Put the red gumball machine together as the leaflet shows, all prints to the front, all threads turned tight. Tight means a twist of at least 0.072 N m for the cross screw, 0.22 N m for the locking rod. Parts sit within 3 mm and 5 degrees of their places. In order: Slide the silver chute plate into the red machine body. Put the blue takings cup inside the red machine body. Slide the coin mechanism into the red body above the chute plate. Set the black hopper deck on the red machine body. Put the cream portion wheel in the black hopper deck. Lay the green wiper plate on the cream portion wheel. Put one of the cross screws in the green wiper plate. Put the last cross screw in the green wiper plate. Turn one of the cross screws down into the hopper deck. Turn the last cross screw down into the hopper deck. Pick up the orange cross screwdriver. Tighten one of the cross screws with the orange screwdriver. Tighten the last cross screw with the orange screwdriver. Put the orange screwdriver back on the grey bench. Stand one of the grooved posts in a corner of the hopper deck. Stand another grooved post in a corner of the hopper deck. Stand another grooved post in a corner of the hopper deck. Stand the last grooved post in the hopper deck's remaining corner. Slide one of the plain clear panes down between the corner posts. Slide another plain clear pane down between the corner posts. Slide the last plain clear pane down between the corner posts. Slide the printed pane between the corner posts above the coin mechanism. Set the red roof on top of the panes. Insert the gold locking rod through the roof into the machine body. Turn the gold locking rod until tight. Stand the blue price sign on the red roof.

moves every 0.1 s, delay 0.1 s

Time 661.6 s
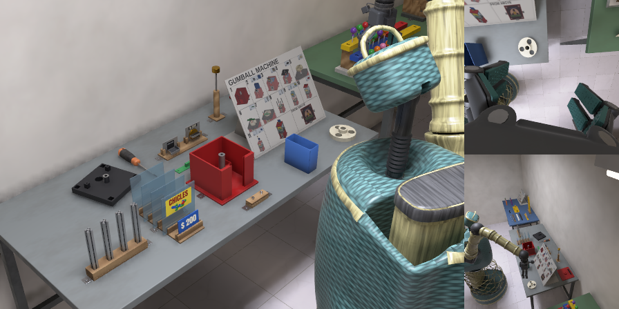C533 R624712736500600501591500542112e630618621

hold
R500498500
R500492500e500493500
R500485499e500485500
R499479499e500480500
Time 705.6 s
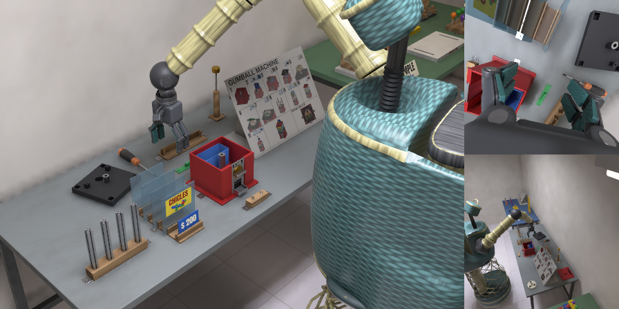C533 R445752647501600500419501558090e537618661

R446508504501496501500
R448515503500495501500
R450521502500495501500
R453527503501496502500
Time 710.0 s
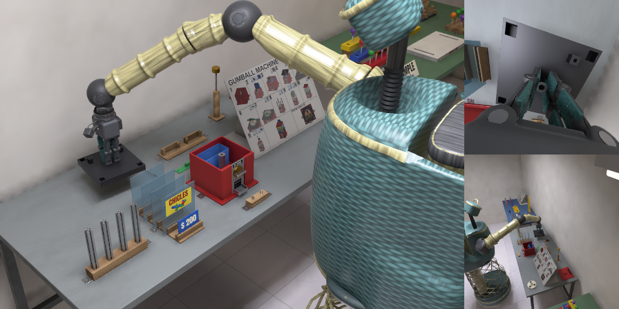C533 R399766651500600500444500583016e505652650

R518473504500528500500
R517473504500527499500
R517475504500527499500
R519478504500527499500
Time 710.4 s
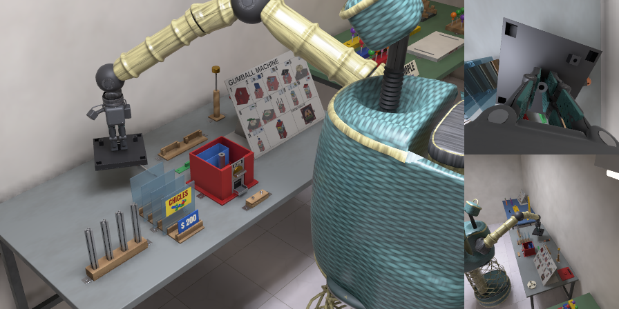C533 R406755653500600500483500599015e512638648

R521480505500527500500
R523483506500527500500
R524487506500527499500
R525491506500527499500e513479492
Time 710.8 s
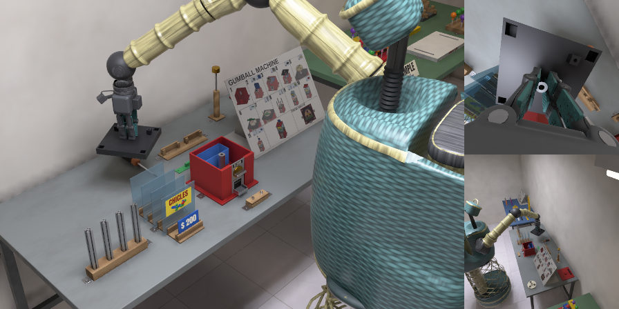C533 R416747655499600500526500597015e518626644

R527494507501527499500e513479492
R529496508500527500500e512479490
R530498507500527500500e512480488
R530499507500527499500
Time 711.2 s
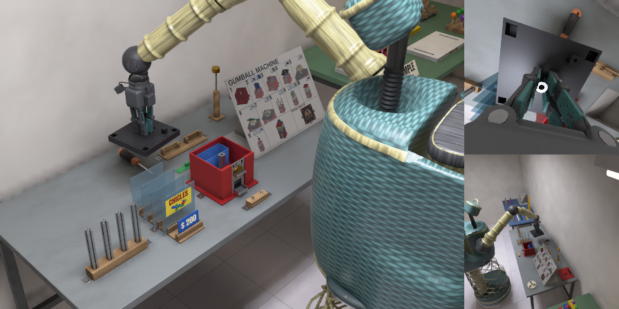C533 R429745659499600500567501574015e525614639

R530498507500527499500
R530498507500528500500
R530498507500527500500
R530499507500527499500
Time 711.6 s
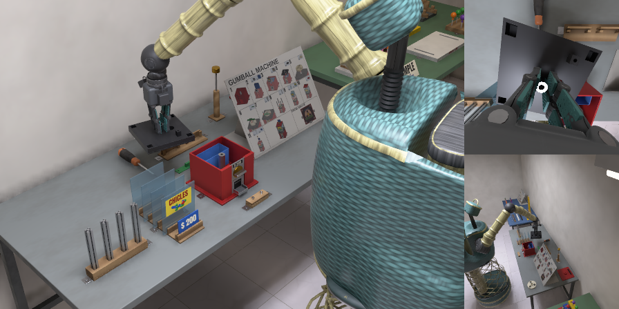C533 R441745662499600500590501544015e528608634

R530499508500527499500
R530500507501527499500
R530500507501527499500
R529501507500527500500
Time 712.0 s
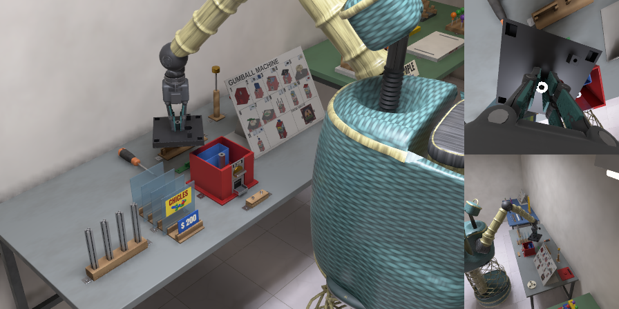C533 R454745665500600500600500503015e532603628

R529503507500527500500
R530504507500527499500e503494490
R529504507500527499500e503495492
R526505506500525500500
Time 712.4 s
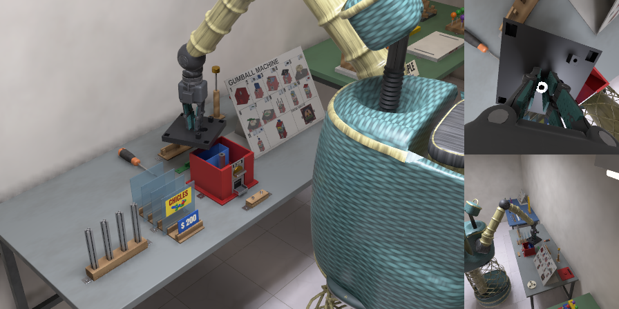C533 R467747668500600500592500462015e534599622

R523505506501522500500
R517503504501516499500
R511501502500510499500
R505499501
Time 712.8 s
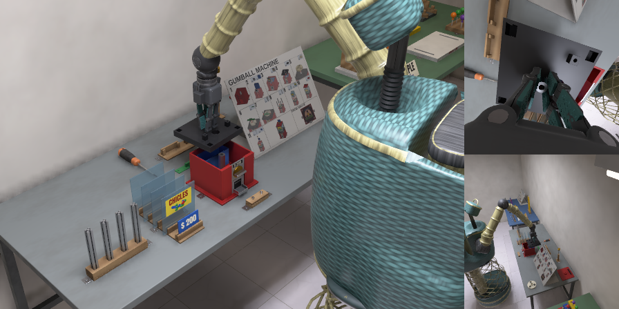C533 R477749671500600500575500433015e534598619

R502499500500501500500
hold
hold
hold
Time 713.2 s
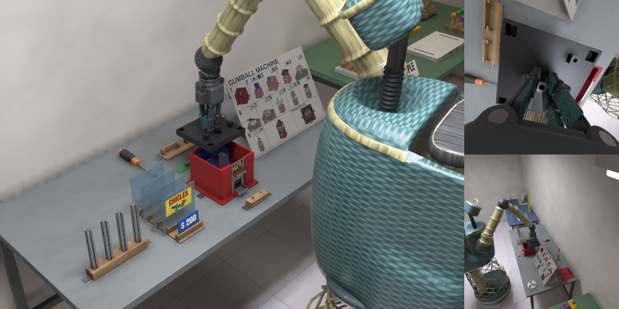C533 R479749671500600500572500430015e534598619

hold
hold
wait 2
R504500492
R509501484
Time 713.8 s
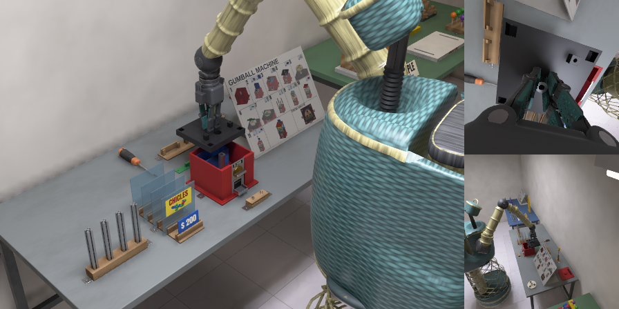C533 R479749671500600500572500430015e534598619

R514501476
R516502472
R514503474499500500500
R512505479
